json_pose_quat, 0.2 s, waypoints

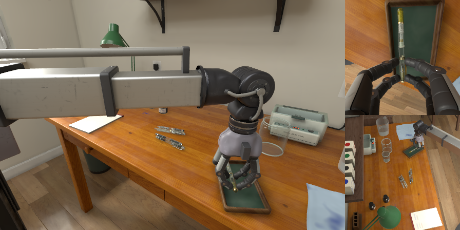R 645 511 51, 0 0 -100, 86 52 0, 8, tips 18 -13 145, 18 12 145, -18 11 145, -18 -12 145. Camera 727 137 392, -54 74 -41, 81 59 -1
{"arm": {"position": [0.645, 0.511, 0.051], "rotation": [0.001, 0.492, 0.870, 0.001], "gripper": 0.008, "thumb": [0.018, -0.013, 0.145], "index": [0.018, 0.012, 0.145], "middle": [-0.018, 0.011, 0.145], "ring": [-0.018, -0.012, 0.145]}}

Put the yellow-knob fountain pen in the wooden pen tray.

{"arm": {"position": [0.647, 0.509, 0.051], "rotation": [0.000, 0.496, 0.868, 0.000], "gripper": 0.000, "thumb": [0.018, -0.011, 0.145], "index": [0.018, 0.009, 0.144], "middle": [-0.018, 0.007, 0.143], "ring": [-0.018, -0.009, 0.144]}}
